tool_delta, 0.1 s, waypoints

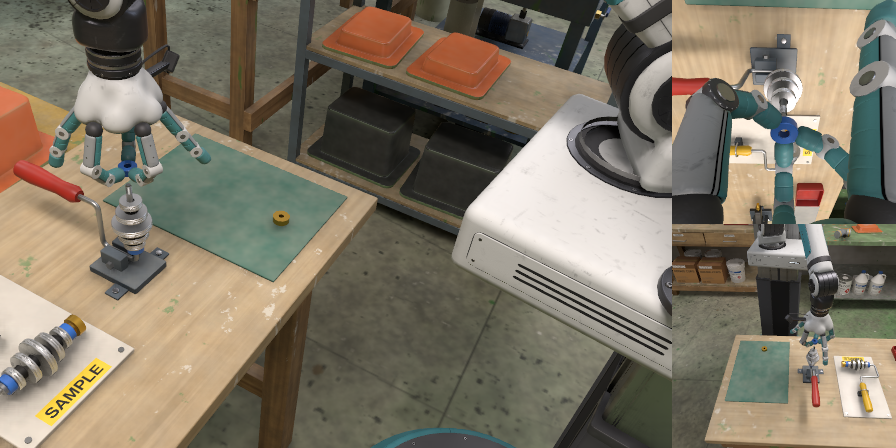R -208 528 679, 1 100 0, 17 0 -99, 19, tips 0 -17 132, 97 -32 142, 11 14 132, -11 14 132, -91 -30 144. Base. Camera 709, 8 65 76, 99 -12 0

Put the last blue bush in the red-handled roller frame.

R499500500501500500486t500505497i503499498m498497498r503496497l501500500 B499500500
